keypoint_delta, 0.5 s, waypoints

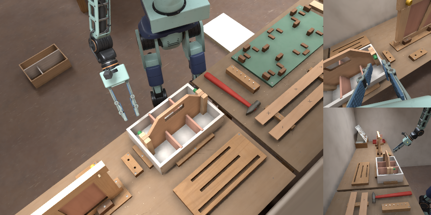R -214 915 556, 29 68 -67, -92 0 -40, 35. Base. Camera 1092, -9 84 53, 99 10 0

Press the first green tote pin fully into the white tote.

R495442532504500502496500498
